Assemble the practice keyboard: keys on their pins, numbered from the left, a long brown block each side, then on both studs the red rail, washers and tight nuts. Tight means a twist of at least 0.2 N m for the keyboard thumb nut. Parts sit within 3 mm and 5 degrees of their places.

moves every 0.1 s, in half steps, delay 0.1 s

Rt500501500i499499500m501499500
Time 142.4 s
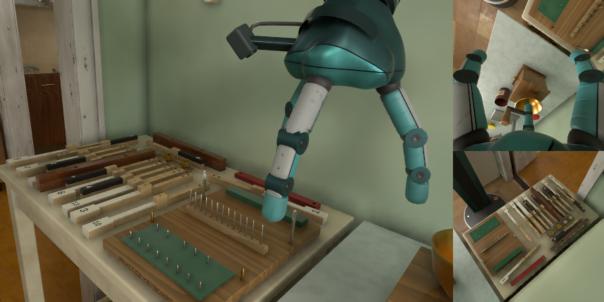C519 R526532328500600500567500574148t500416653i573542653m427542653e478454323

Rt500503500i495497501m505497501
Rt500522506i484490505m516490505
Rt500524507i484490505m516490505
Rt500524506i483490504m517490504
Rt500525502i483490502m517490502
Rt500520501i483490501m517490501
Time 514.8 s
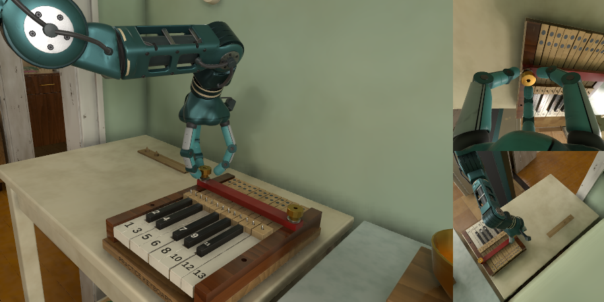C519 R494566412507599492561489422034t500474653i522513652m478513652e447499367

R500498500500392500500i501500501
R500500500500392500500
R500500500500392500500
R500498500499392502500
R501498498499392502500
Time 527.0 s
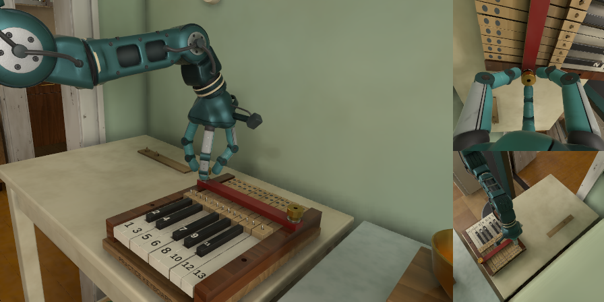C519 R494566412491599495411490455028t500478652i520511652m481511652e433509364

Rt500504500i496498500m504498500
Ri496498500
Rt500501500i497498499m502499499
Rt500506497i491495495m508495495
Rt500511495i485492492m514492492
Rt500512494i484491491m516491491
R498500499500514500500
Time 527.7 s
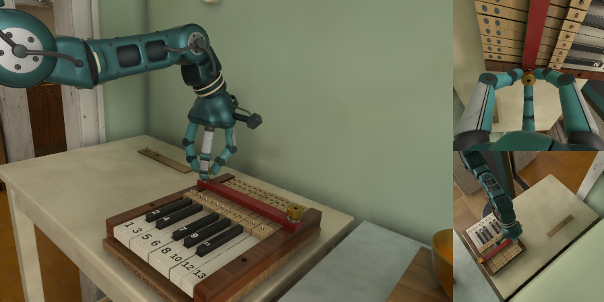C519 R494566412491599495411490455021t500481652i516509652m484509652e433509364

R498498499500540500500
R498498499499570502500
R498500499499594502500
R497500498500604500500
R497498498498608499500
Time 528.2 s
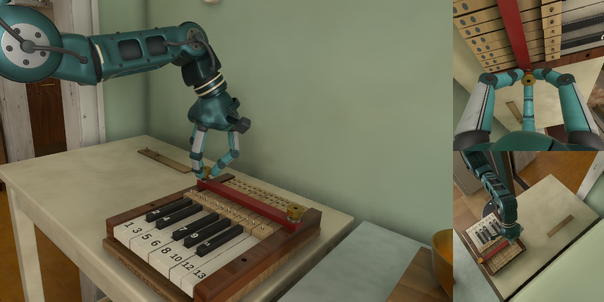C519 R494566412489599501401489511020t500481651i515509652m484509652e435506368

R498498499497610501500
R498500499499610502500
R498498499500610500500
R498498499500610500500
R500500500499608502500
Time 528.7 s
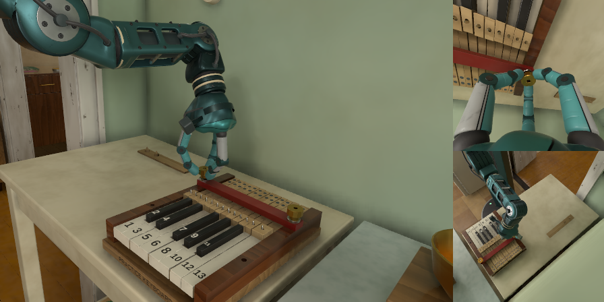C519 R494566412496599510459489591020t500481651i515509652m484510652e443496377

R500498500499608502500
R500498500500608500500
R500498500500610500500
R500498500500610500500
R500498500500610500500
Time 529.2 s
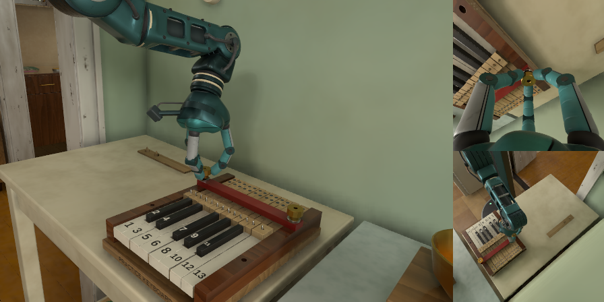C519 R494566412505599509548489587020t500482651i515509652m484510652e452486381

R500498500502610501500
R501500498502610501500
R501500498502610501500
R501500498503610499500
R501500498503610499500
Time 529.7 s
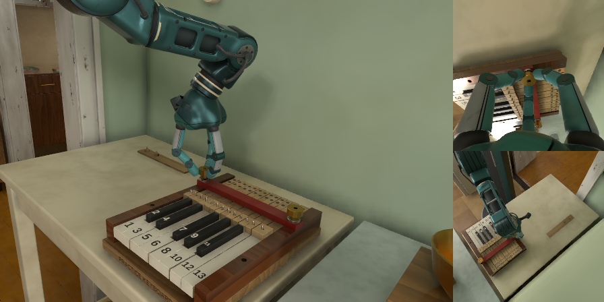C519 R494566412510599500599490504020t500482651i516509652m484509652e454488375

R501500498501610498500
R501500498501610498500
R501500498501610498500
R499500497501610498500
R499500497501610498500
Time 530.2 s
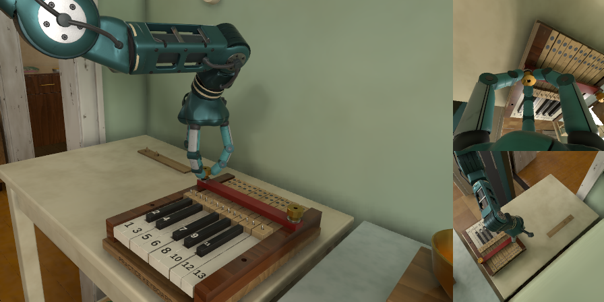C519 R494566412505599490554489417020t500481651i516509652m484509652e446501366

R499500497502612497500
R499498497502612497500
R499498497501600498500
R499500497499582497500
R498498499500554496500
